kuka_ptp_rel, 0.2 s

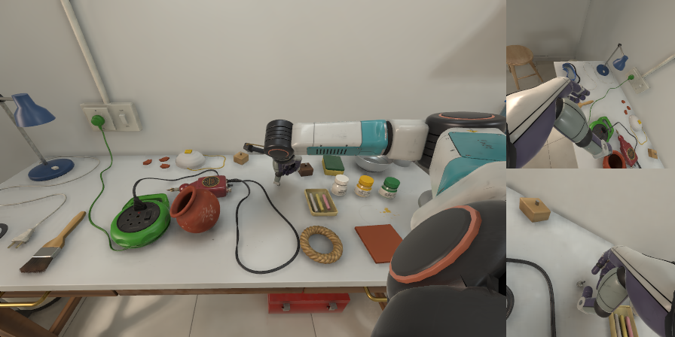R joints 26 85 -29 117 44 -89 102, 440 -503 794, -1 0 -100, 35 -94 0, 12, tips 17 26 104, 17 69 105, 7 36 87, -9 31 78, -18 32 71. L joints 103 46 -57 115 78 -87 130, 546 70 1144, 24 -80 -56, -75 -52 41, 93, tips 15 10 122, 21 -103 119, 4 -105 123, -13 -106 119, -28 -102 98. Torso joints 278. Camera 140 -63 1201, 57 -59 -58, -72 -70 0

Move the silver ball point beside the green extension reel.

R: PTP_REL {A1 -0.46, A2 -1.40, A3 -0.60, A4 -0.74, A5 -1.57, A6 0.33, A7 0.23}
R: GRIP(11.8)
